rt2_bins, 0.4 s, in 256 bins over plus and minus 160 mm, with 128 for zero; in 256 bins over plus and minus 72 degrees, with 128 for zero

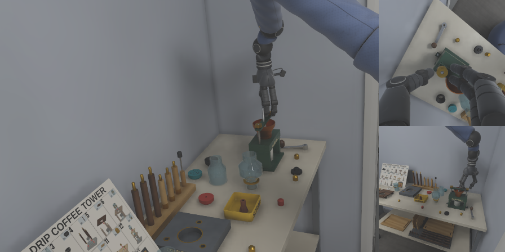R 372 -971 987, -1 0 -100, -15 99 0, 35, tips 0 -29 176, 15 28 178, -15 28 178. Base. Camera 506 687 1620, 11 -92 -37, -99 -6 -13

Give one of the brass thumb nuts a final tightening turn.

0 133 140 142 129 127 198 191 128 128 128 128 128 128 128 126 128 128 128 128
